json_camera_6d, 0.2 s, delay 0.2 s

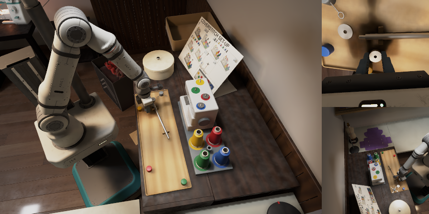R -78 8 1085, 5 60 80, 41 72 -57, 27. Base. Camera 1762, -5 -60 -80
{"arm": {"position": [-0.078, 0.008, 1.085], "rotation": [0.912, -0.355, 0.207, 0.408, 0.715, -0.568], "gripper": 0.027}, "base": [0.000, 0.000, 0.000]}

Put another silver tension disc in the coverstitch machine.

{"arm": {"position": [-0.044, -0.036, 1.023], "rotation": [0.888, -0.392, 0.240, 0.457, 0.699, -0.551], "gripper": 0.021}, "base": [0.000, 0.000, 0.000]}
